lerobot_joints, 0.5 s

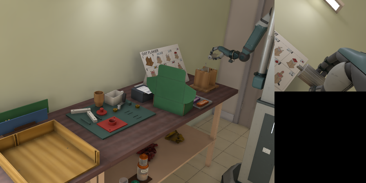R joints -89 29 131 -67 1, 53 585 1055, 0 76 -65, 3 65 76, 28, tips 14 24 124, 21 66 125, 4 67 125. Torso joints 666. Base. Camera -1819 -370 1613, 68 62 -40, 69 -72 5
{"j1.pos": -89.1, "j2.pos": 29.5, "j3.pos": 131.2, "j4.pos": -67.3, "j5.pos": 1.5, "grip.pos": 29, "thumb_x.pos": 13.7, "thumb_y.pos": 23.6, "thumb_z.pos": 124.4, "index_x.pos": 21.1, "index_y.pos": 65.9, "index_z.pos": 125.3, "middle_x.pos": 4.3, "middle_y.pos": 67.4, "middle_z.pos": 125.2, "t1.pos": 666.4, "forward.pos": 0.0, "left.pos": 0.0, "turn_left.pos": 0.0}

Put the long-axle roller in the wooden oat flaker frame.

{"j1.pos": -89.0, "j2.pos": 33.9, "j3.pos": 130.8, "j4.pos": -73.1, "j5.pos": 1.6, "grip.pos": 14, "thumb_x.pos": 17.7, "thumb_y.pos": 48.6, "thumb_z.pos": 117.4, "index_x.pos": 20.4, "index_y.pos": 51.3, "index_z.pos": 120.5, "middle_x.pos": 3.9, "middle_y.pos": 60.9, "middle_z.pos": 122.7, "t1.pos": 666.6, "forward.pos": 0.1, "left.pos": 0.0, "turn_left.pos": 0.0}
